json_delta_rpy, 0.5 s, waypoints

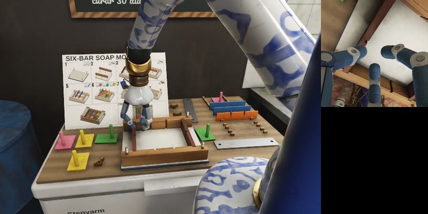R 424 295 955, 1 2 -100, 5 -100 -2, 24, tips 0 -21 146, 17 10 146, -17 10 146. Base. Camera -184 301 1336, 88 -11 -46, -12 -99 1

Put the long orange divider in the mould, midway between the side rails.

{"arm": {"position": {"x": 24.0, "y": -155.4, "z": -0.9}, "rotation": {"roll": -1.0, "pitch": -0.2, "yaw": 30.9}, "grip": 0.18, "thumb": {"thumb_x": 0.0, "thumb_y": 0.3, "thumb_z": -0.1}, "index": {"index_x": 1.7, "index_y": 1.0, "index_z": 0.4}, "middle": {"middle_x": -1.2, "middle_y": 0.5, "middle_z": 0.6}}, "base": {"forward": -0.1, "left": 0.1, "turn_left": 0.0}}
